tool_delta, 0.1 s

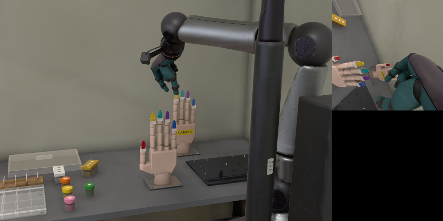R 15 289 1289, 34 90 26, -61 0 79, 17, tips 15 24 125, 15 70 126, 6 43 74, -10 40 66, -22 39 59. Camera 616, 0 27 96, 100 -1 0

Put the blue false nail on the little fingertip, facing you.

done
